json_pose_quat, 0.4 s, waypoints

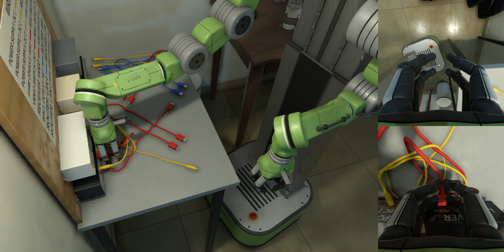R 622 -168 37, 1 2 -100, 21 98 2, 0, tips 19 -5 146, 18 11 147, -18 16 145, -18 -12 144. L 278 198 51, 0 -1 -100, 94 -35 0, 20, tips 18 18 147, 18 -18 147, -18 -18 147, -18 18 147. Base. Camera 702 426 841, -34 -53 -78, -84 54 0
{"right": {"position": [0.622, -0.168, 0.037], "rotation": [0.006, 0.106, 0.994, 0.010], "gripper": 0.000, "thumb": [0.019, -0.005, 0.146], "index": [0.018, 0.011, 0.147], "middle": [-0.018, 0.016, 0.145], "ring": [-0.018, -0.012, 0.144]}, "left": {"position": [0.278, 0.198, 0.051], "rotation": [0.003, 0.823, 0.568, 0.000], "gripper": 0.020, "thumb": [0.018, 0.018, 0.147], "index": [0.018, -0.018, 0.147], "middle": [-0.018, -0.018, 0.147], "ring": [-0.018, 0.018, 0.147]}, "base": [0.000, 0.000, 0.000]}

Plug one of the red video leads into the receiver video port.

{"right": {"position": [0.632, -0.171, 0.037], "rotation": [0.007, 0.106, 0.994, 0.009], "thumb": [0.018, 0.036, 0.111], "index": [0.018, -0.045, 0.091], "middle": [-0.018, -0.037, 0.099], "ring": [-0.018, 0.038, 0.099]}, "left": {"position": [0.277, 0.198, 0.051], "thumb": [0.018, 0.017, 0.147], "middle": [-0.018, -0.017, 0.147]}}
